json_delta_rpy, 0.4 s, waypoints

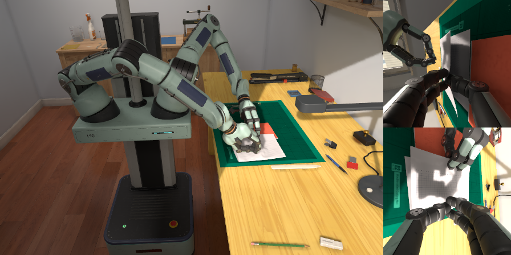R 235 514 799, -26 59 -76, 8 80 60, 0, tips 0 -2 175, 15 6 177, -15 6 177. L 118 544 797, 88 10 -47, -47 -5 -88, 0, tips 0 8 178, 15 -6 179, -15 -8 179. Camera 1193 258 1499, -85 0 -52, 2 100 -4

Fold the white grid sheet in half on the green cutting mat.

{"right": {"position": {"x": -2.4, "y": 38.3, "z": -34.4}, "rotation": {"roll": 0.0, "pitch": -0.1, "yaw": 0.0}, "thumb": {"thumb_x": 0.0, "thumb_y": 1.0, "thumb_z": -1.0}, "index": {"index_x": 0.0, "index_y": -3.6, "index_z": -1.0}, "middle": {"middle_x": 0.0, "middle_y": -3.0, "middle_z": -1.0}}, "left": {"position": {"x": -0.1, "y": 0.1, "z": -0.3}, "thumb": {"thumb_x": 0.0, "thumb_y": -4.1, "thumb_z": -1.7}, "index": {"index_x": 0.0, "index_y": 2.1, "index_z": -0.9}, "middle": {"middle_x": 0.0, "middle_y": 3.3, "middle_z": -1.1}}}
